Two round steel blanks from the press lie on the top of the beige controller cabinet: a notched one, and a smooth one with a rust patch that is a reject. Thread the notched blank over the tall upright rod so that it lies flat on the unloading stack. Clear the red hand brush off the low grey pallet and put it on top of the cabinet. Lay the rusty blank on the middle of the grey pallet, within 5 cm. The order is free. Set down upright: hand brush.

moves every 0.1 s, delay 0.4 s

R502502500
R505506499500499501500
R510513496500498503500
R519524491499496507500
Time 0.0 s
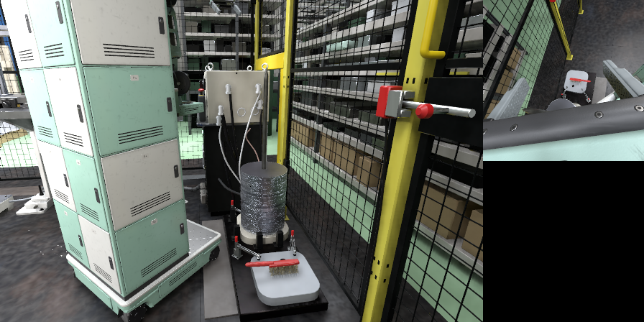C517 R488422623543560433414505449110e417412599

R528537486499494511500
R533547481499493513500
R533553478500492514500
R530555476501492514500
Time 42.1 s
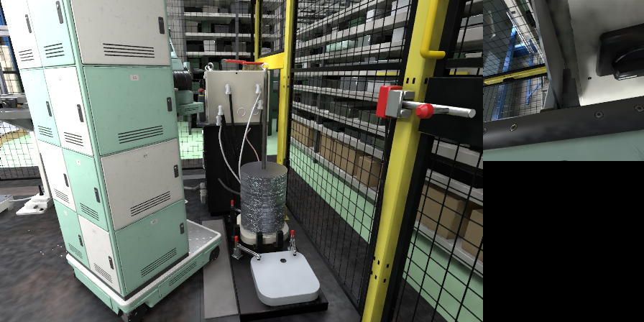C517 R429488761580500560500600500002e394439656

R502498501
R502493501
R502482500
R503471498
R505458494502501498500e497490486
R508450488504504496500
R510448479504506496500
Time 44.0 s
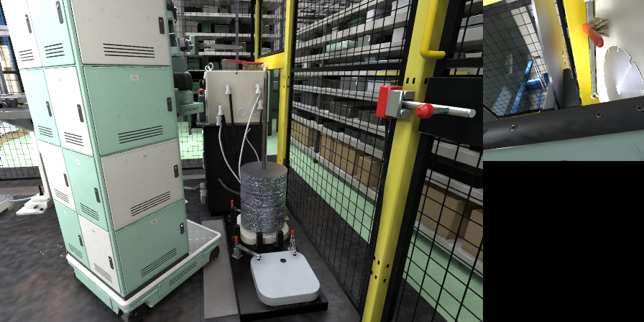C517 R454450720596502528498600500002e412417625

R539505449500513497500
R538506450500512496500
R537507449500512496500
R536507448500512496500
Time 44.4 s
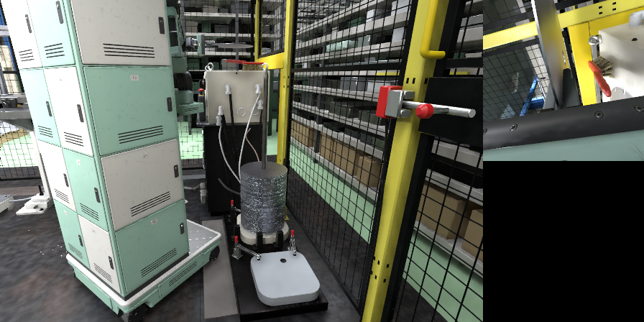C517 R469452699599502511497600501002e420413616

R535508448499512497500
R534510449499512497500
R533511449499512496500
R533512449499512496500
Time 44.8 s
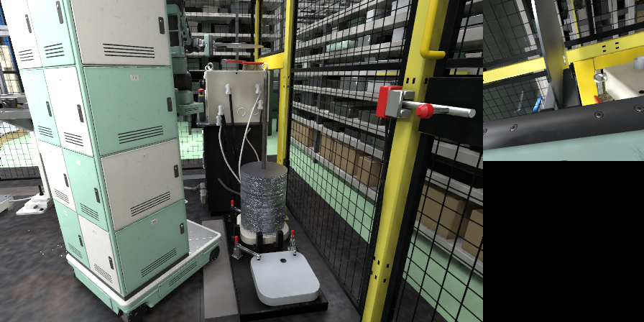C517 R481454681600502496498600501002e424412610

R534513449499512497500
R534514450499512497500e509500488
R533515450499512497500
R533517451499512497500
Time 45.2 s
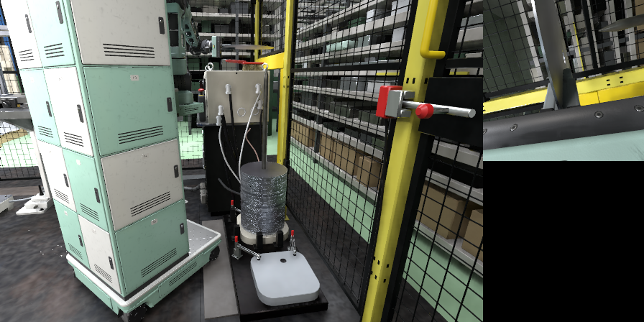C517 R494458660598502480498600501002e429411602

R533517451498512497500
R534517452498512496500
R533517451498512497500
R533517451498512497500
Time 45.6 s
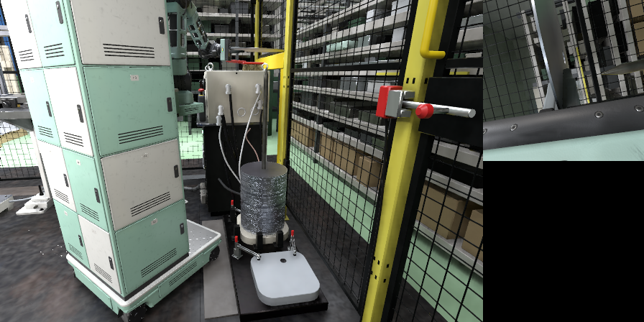C517 R507464639593503464498600502002e433411598

R532517451498512497500
R531517450497511497500
R529517449497510497500
R527517448497508497500
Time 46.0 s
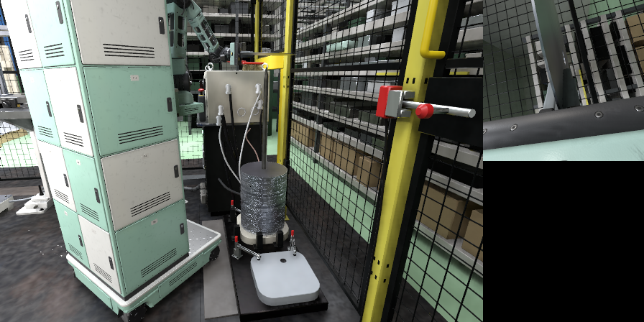C517 R521471617585503448498600503002e433412604

R525517447497507496500
R523516447497506497500e516507519
R520516446e519509515
R518516445e524508507
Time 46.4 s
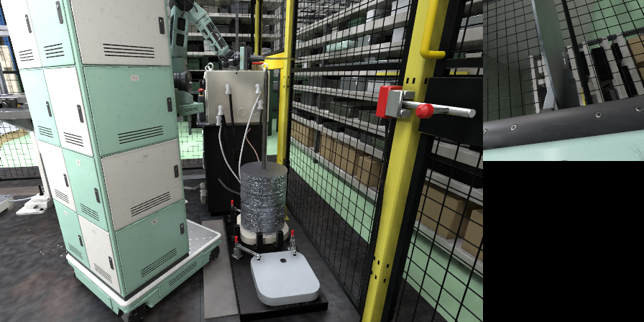C517 R531477598579503439498600503002e435414615

R515518444e529508500
R513520445498500497500e533510494
R511524448498499497500e537510489
R509529451498497498500e542513484
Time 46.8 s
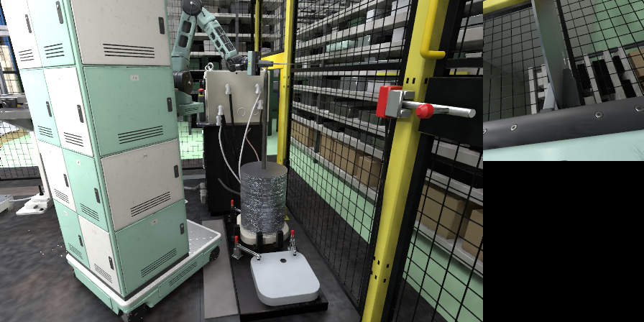C517 R540485574576503435498600503002e449420630

R507535454498495499500e547518480
R505541460499494500500e550525477
R504546467499493500500e552531475
R502551475499493501500e552538473
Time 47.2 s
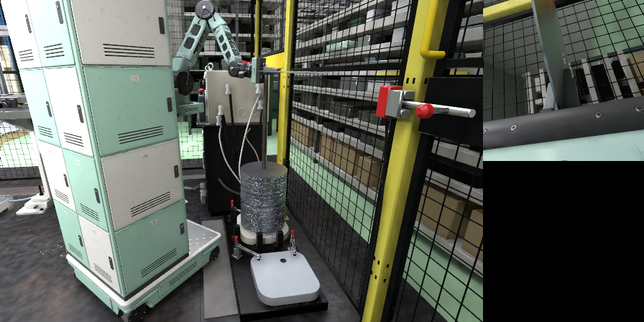C517 R544495552578504438498600503002e469427627

R500555482499492501500e551544470
R499558487500493501500e548549468
R499559489500493501500e543552466
R499559491500493501500e537554467
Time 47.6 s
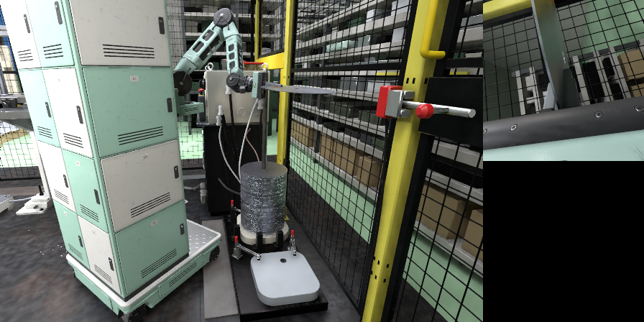C517 R545513537585508447494600504002e493441618

R499560493500493501500e532556468
R499561495500494501500e526557469
R499560496500494501500e521555471
R499561497500494501500e516557472
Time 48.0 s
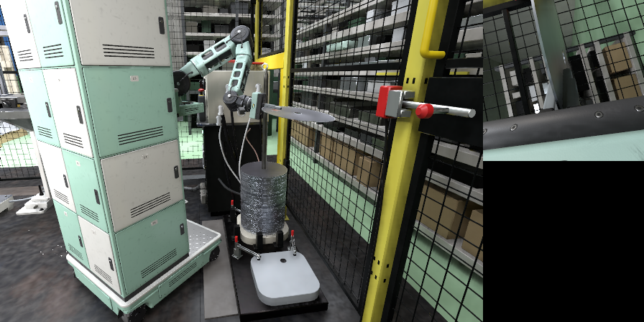C517 R544534534589512457489599505002e508458610

R500561497500495501500e511556473
R500561497500495501500e507554475
R500561497500495500500e504554475
R500561497500495500500e500554476
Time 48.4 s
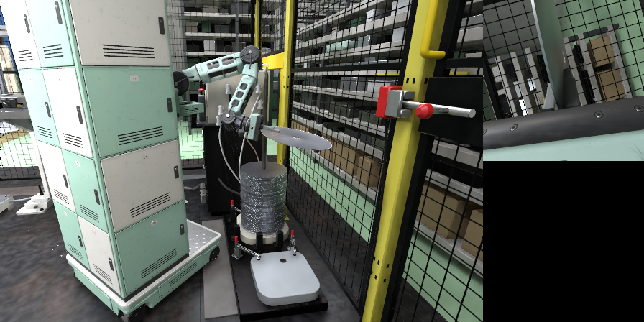C517 R544558532592518466483598506002e519481601

R500560497500496500500e497550478
R500561497501496500500e494549479
R501561497500496500500e490551479
R500561497500496499500e488549480
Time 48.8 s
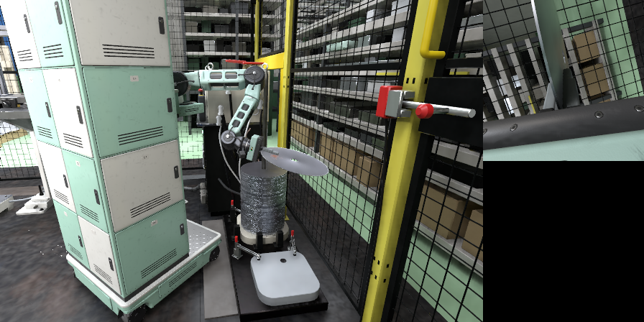C517 R543583531594523474478597506002e522504594

R500561498500496499500e485548481
R500558497501496499500e483544481
R501554497500496500500e482541483
R501541497500497499500e485530486
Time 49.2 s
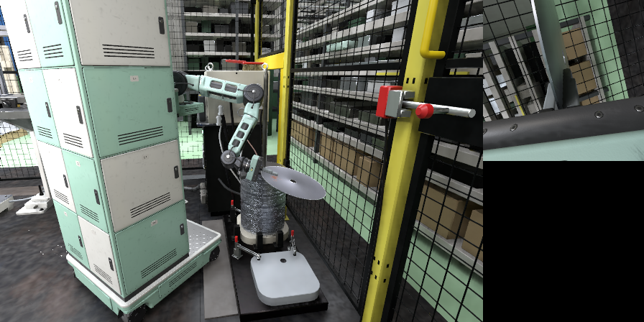C517 R543611530594527481473596505002e519530586

R501527499500498498500e489519489
R501512499e495507493
Re498502494
hold
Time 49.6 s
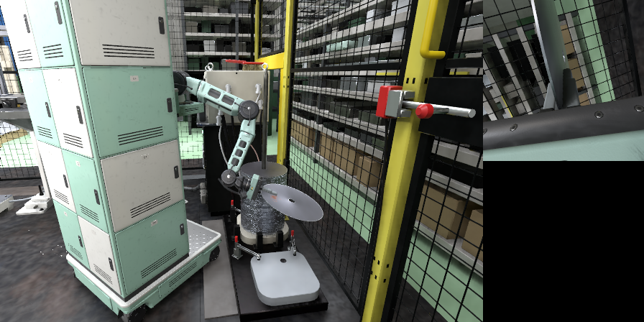C517 R543632529594531487469595505002e513547581

hold
R502499500499500496500
R502499500498500495500
hold
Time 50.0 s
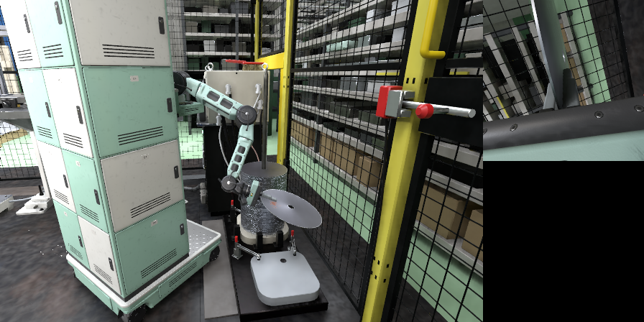C517 R543636529594532487469595505002e511549581

hold
hold
hold
R501500499499500496500
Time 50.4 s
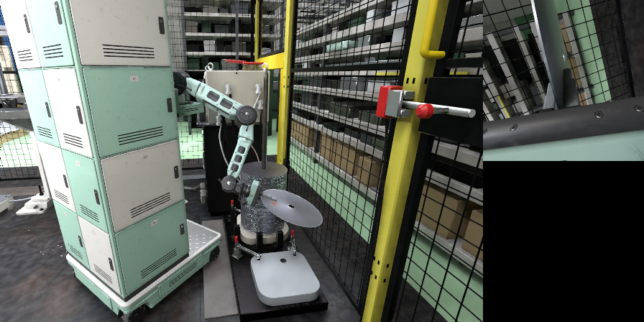C517 R543635529594530487470595504002e511550581

hold
hold
R501499499500500496500
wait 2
R501500500
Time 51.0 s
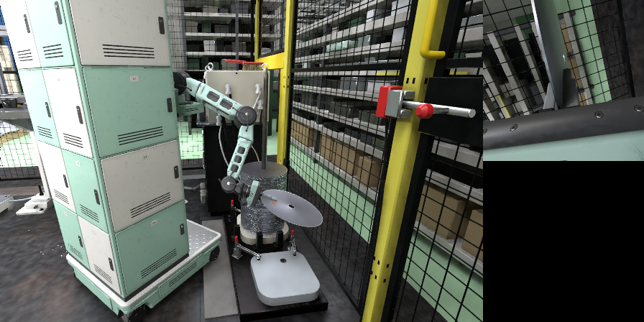C517 R543635529595530487470595504002e511550580

R501501500
R501504500e502497497
R501508500e502501497
R501512500e502506498
R501516499e502512497
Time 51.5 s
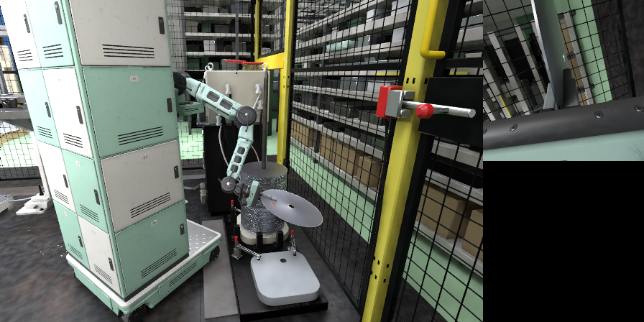C517 R543635528595529487471596504002e511550580

R501520499e502516497
R501524499e502520497
R501528500e501522497
R501531500e499525497
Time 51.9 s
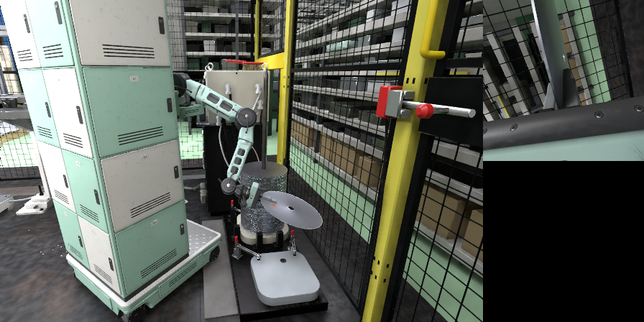C517 R543639529595530487470595504002e511555580

R501530499e500524497
R501527499e501522497
R501524500e502519498
R500526500e501520498
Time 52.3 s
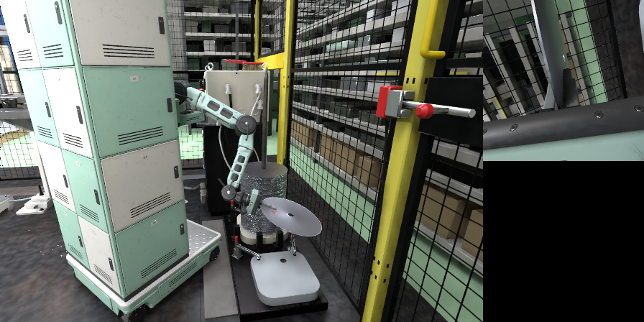C517 R543650529595530487471595504002e510565580

R501526500e501520498
R501526499e501520498
R501524499e502519498
R500524499e502520498
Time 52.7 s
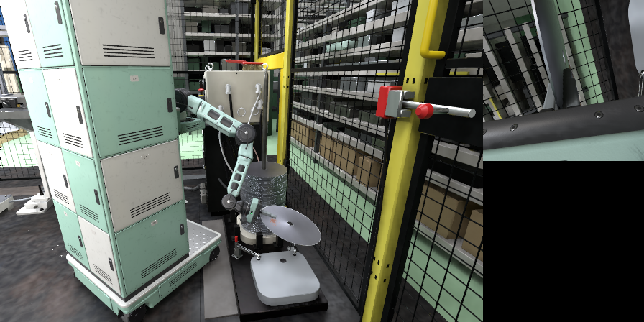C517 R543660529595530487470595504002e510576580

R500525500e502520498
R501525500e502519498
R501525500e502519498
R501524499e502519498
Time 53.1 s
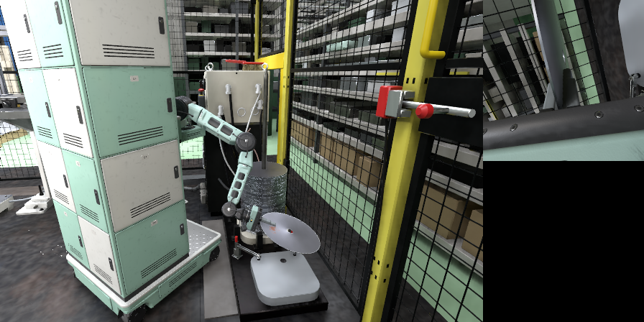C517 R543671528595530487471595504002e510586579

R501524499e502519499
R501524499e503519499
R501524500e502519499
R501525500e502520498
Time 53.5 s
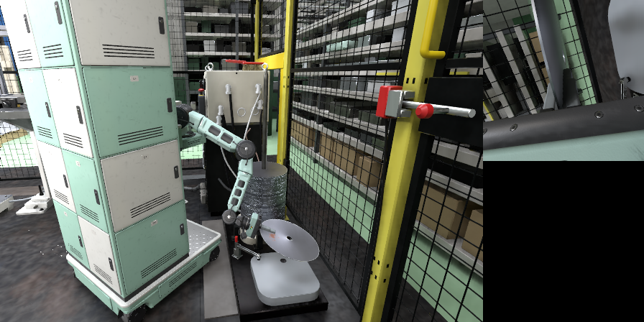C517 R543681529595530487471595504002e510596579

R500525500e502520499
R500525499e502520498
R500525499e502519499
R501524499e502519499
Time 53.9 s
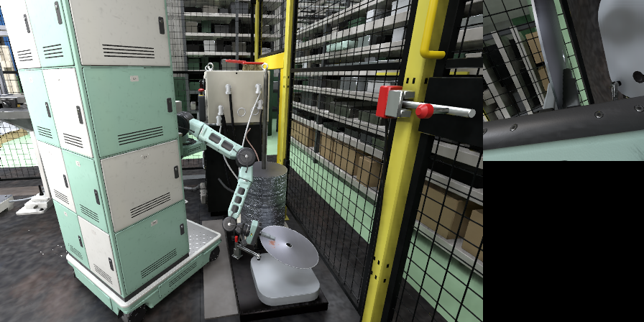C517 R543690528595530487471595504002e510606579

R501524500e503518499
R501522500e504517499
R500518500e505514500
R501513499e503510500
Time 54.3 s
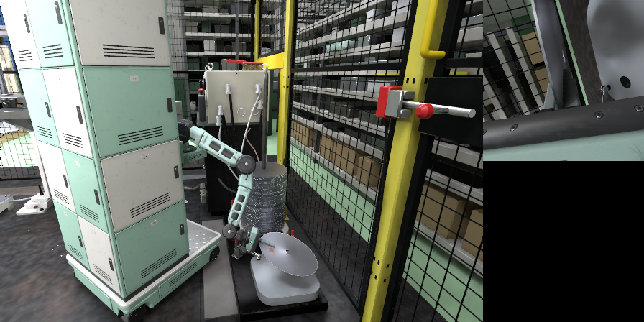C517 R543701528595530487470595504002e510616579

R501509499e502505499
R501505499
hold
hold
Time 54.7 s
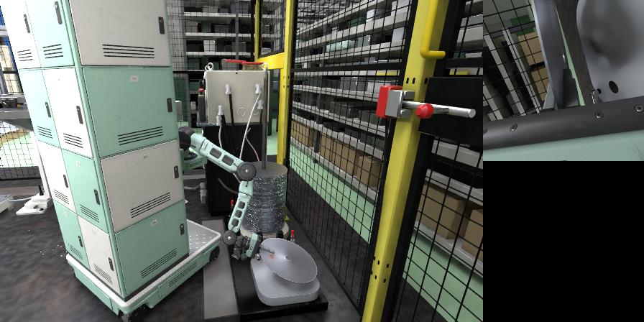C517 R543708529595530487471595504002e511623579

hold
R501500500
Re503491494
Re503486486
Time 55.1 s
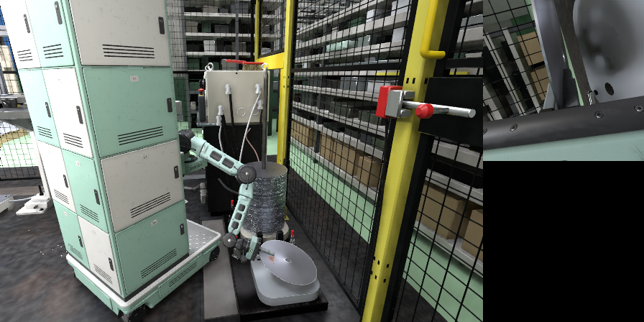C517 R543711528595529487471596504002e510626579

Re503483478
R500502500e501482473
R500507500e499483468
R501512498e495494476
R502520501e492508491
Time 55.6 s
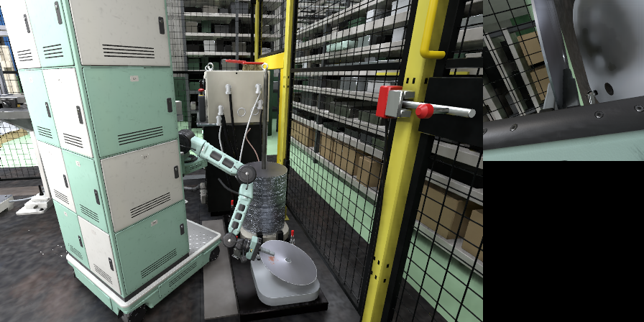C517 R543711528595530487471596504002e511625579

R501521500
R500521500e491509492
R500516499e493502488
R501512499e494498487
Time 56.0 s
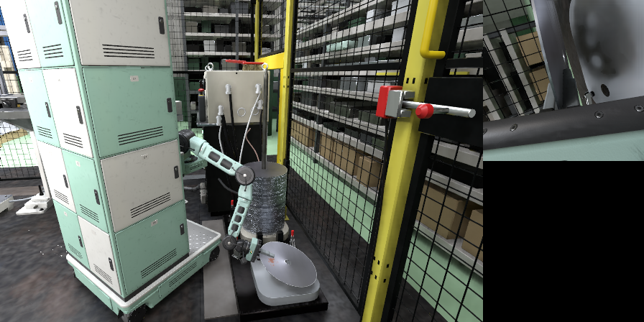C517 R543714529595530487471595504002e510623571

R501509500500500500540e498497491
R501505500500500500540e500496494
R499505500500500500540
R499504500500500500540
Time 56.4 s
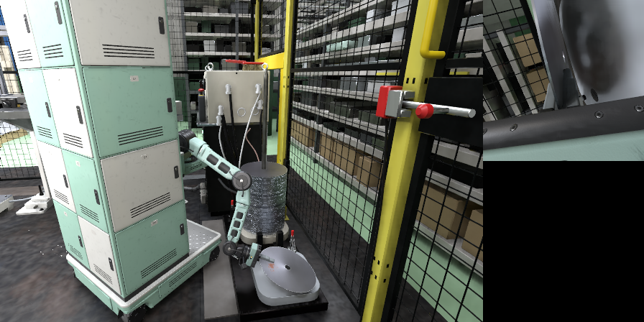C517 R543722528595530487470595504002e505629567

R499502500500500500540
R500501500500500501540
R500502500500500501540
R500502500500500501540
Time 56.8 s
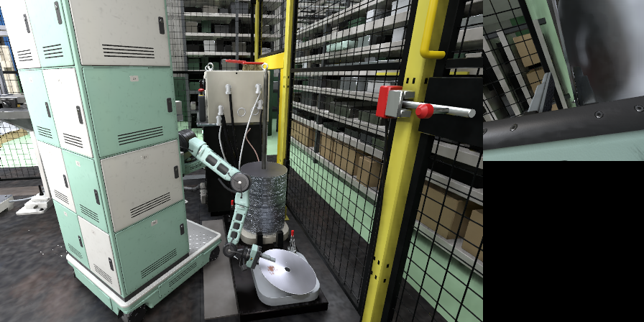C517 R544723528595529487471596504043e504630566

R500502500500500501534
hold
hold
hold
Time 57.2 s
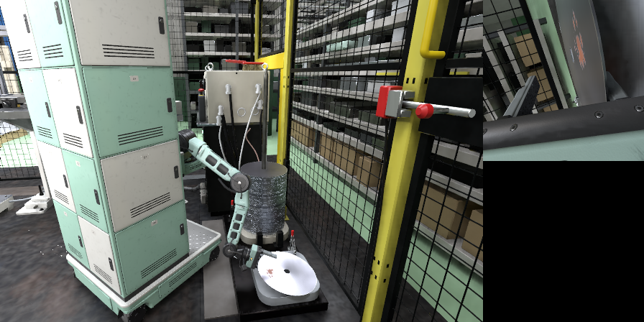C517 R544723528595528487472596504086e504630566

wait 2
R499502500500500503500
R497503500501500505500
R492503501501500507500
R487504502501500509500
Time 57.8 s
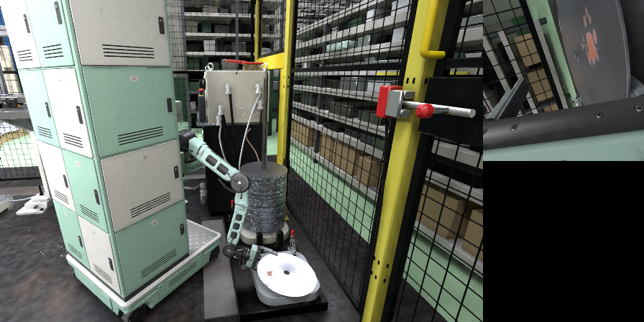C517 R544723529595528487472596504110e504630566

R482504502501500509500
R478503502501500508500
R475503503501500507500
R475503504501500506500
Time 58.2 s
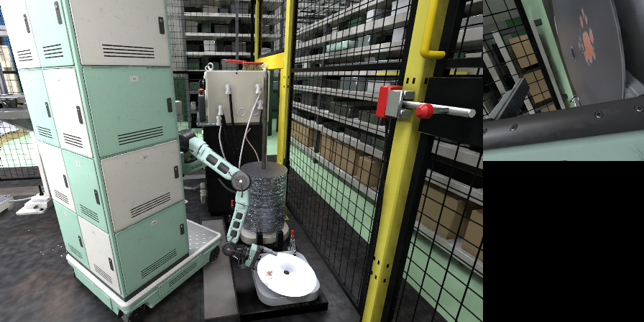C517 R542723529593534487467594505110e505629567

R475503504500500505500
R475501504500500504500
R475498503
R475493503501500502500
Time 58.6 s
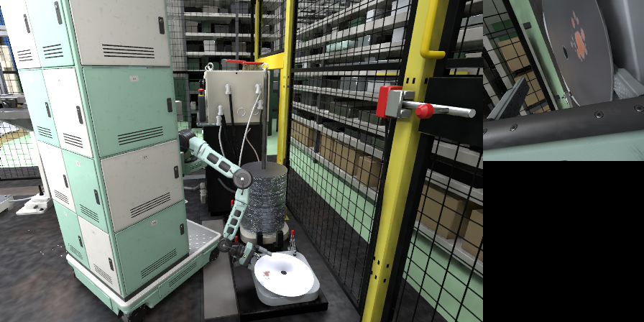C517 R532724530589543488457590506110e507626568

R479480503500500503500e508481496
R487467504499500504500e516467501
R498455506496502507500e524451510
R506448508494503510460
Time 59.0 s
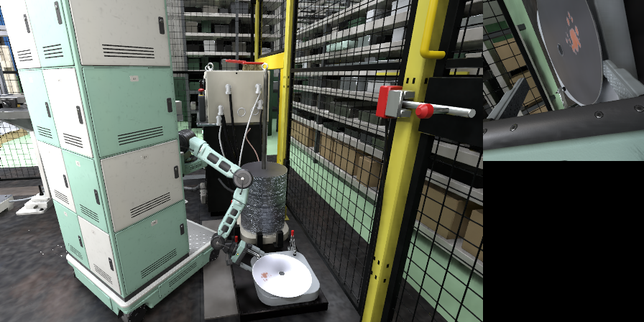C517 R522722531588546488454589507110e507626568

R512444510492504513460
R513442512491505515460
R512441513490505515500
R512441514491504515500e505412548
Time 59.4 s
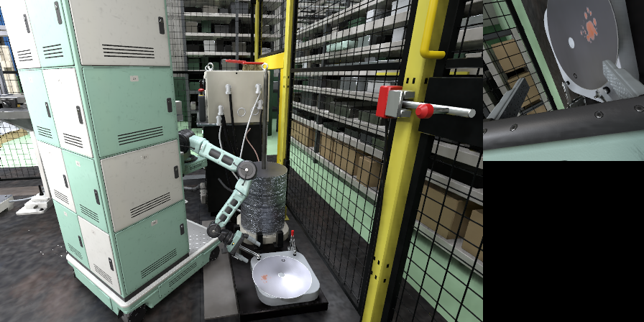C517 R518708533584552484448585504110e513616570

R512441513492503514460e495410546
R513441513493502514460e484409543
R513441513493500514460e474409540
R513441513494498513470e464409533
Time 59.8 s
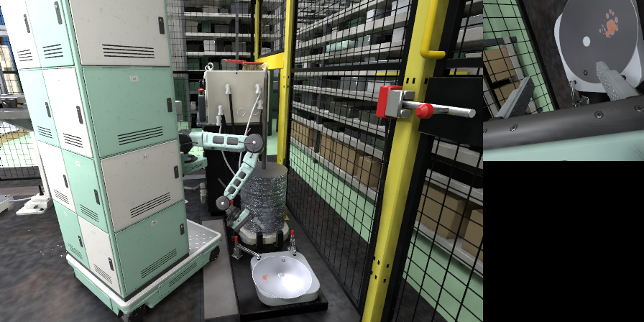C517 R523681539570566471431572497070e522578593

R512441514495497513500e454411524
R511440514496495512500
R511438513496493512500
R510438513496492511500
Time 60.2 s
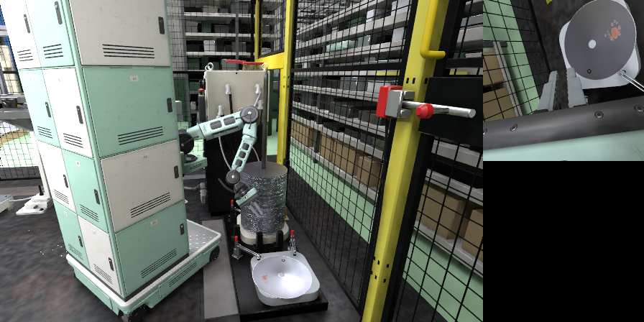C517 R527660543558573465420560492000e517553607

R509439512496491510500
R507439512496490510500
R506439510496489510500
R505438509495489509500
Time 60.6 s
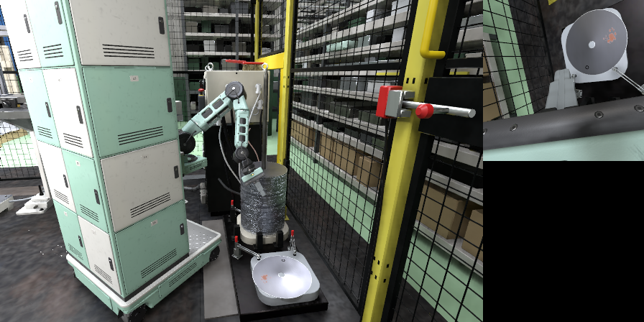C517 R531631550547581465412544481000e493515616

R504437507494488507500
R502436508494487507500
R501437509495487507500
R501438510495487507500
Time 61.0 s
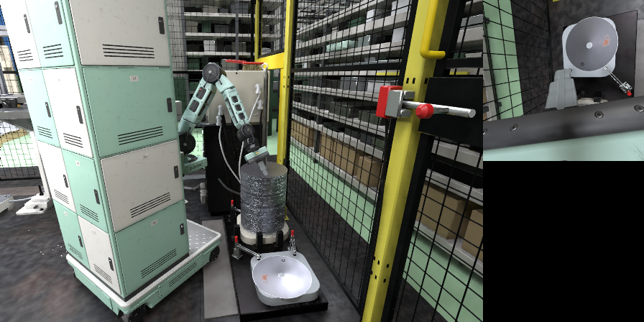C517 R533610554542584466411532468000e472499607

R501438509494486506500
R501437508494486506500
R500437509494486505500
R500438509493486505500
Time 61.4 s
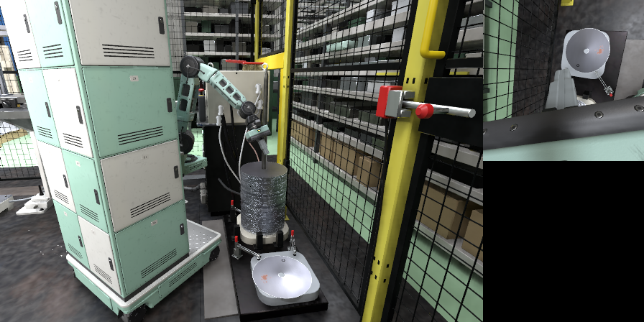C517 R533580557540585467417519448000e443488595

R500440508493486505500
R500444506494487504500
R500456504496490503500
R501472503497493502500
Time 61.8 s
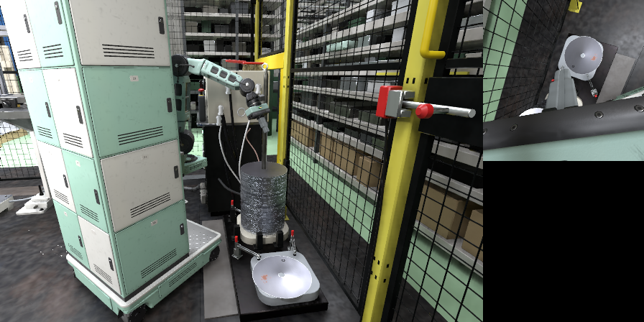C517 R533557560541585467426510434000e433486594

R501487502
hold
R502501500
hold
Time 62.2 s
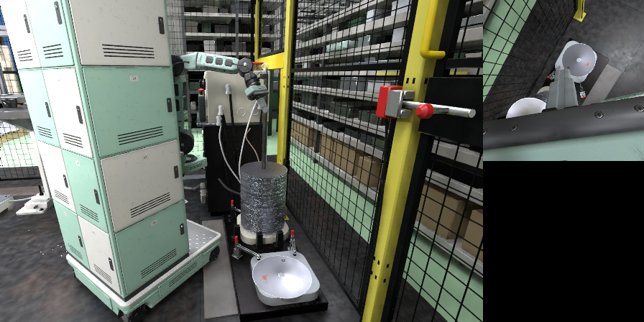C517 R532536563542585468438501422000e427486593

hold
hold
R501498500e485497495
R501494500e485492495
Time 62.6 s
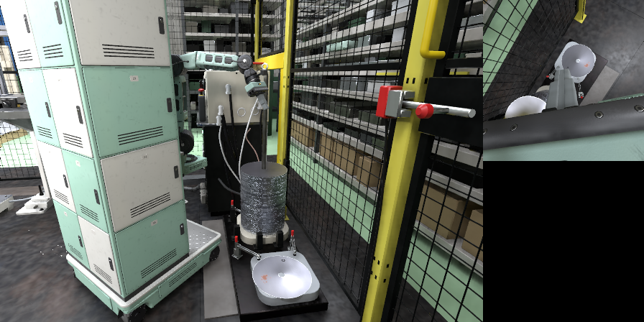C517 R532534563542585468439500421000e427486593

R502489500e486487496
R502486500e486483497
R502481501e486480497
R501477501e485478497
R502474500e485478496
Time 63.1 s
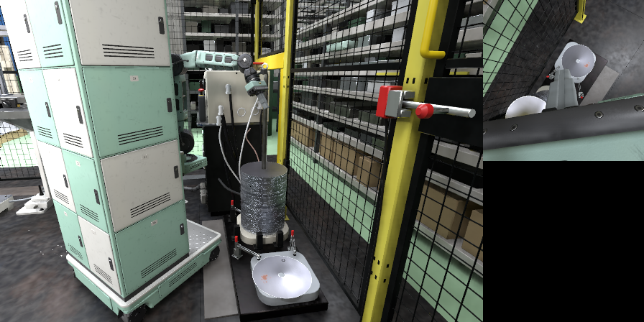C517 R532532563542585468439500421000e427485593

R502474500e486478496
R502477500e486478497
R501481500e485478497
R502481500e485478496
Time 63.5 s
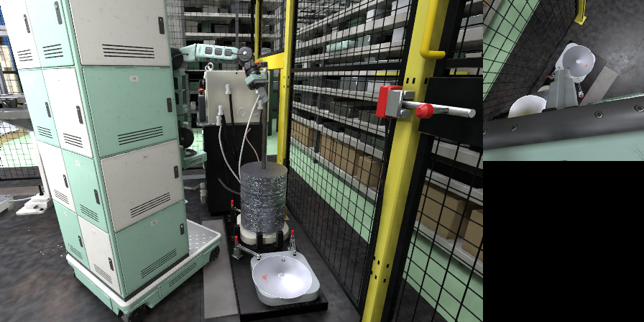C517 R532523563542585468439500421000e427475593

R502479500e485478496
R502480500e485478496
R501479500e484478497
R502480500e484478497
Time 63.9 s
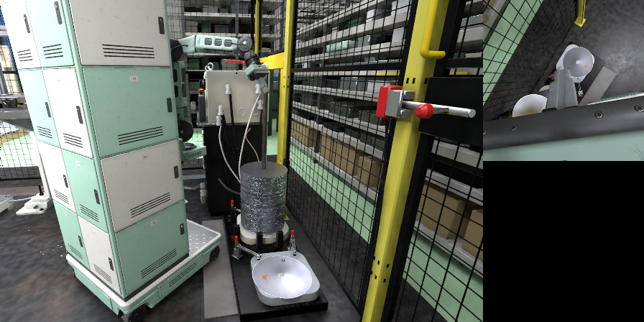C517 R532513563542585468439500421000e427466593

R502480500e484478496
R502479500e484478496
R502479501e484478496
R502480500e484478496
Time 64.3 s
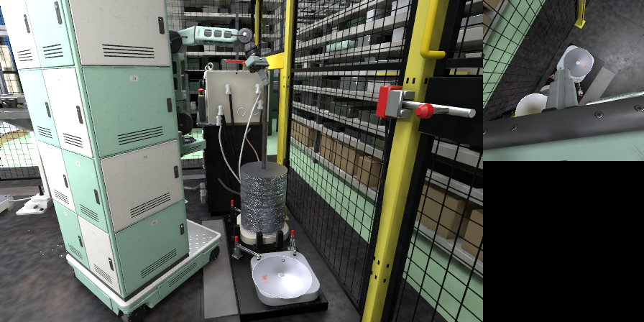C517 R532504563542585468439500421000e427457593

R502480500e484478496
R501480500e483478496
R501480500e483478496
R502479500e483478496
